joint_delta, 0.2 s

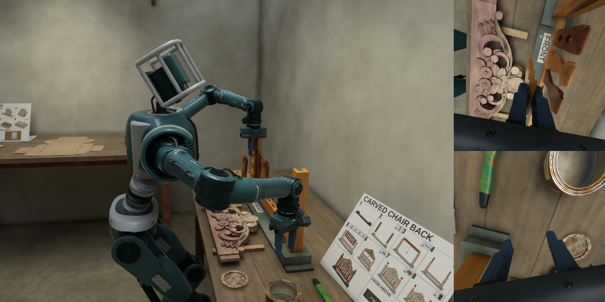R joints 89 75 -102 110 -95 78 97, 400 -369 840, 0 0 -100, -88 -48 0, 50. L joints 120 40 -110 107 -69 85 -29, 427 162 1003, 0 1 -100, 100 -1 0, 9. Torso joints 343. Base. Camera 30 -1269 1419, 18 95 -27, 98 -19 2

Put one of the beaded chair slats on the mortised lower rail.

R501500501500501501500500 L475393510427512476530491 B500500500
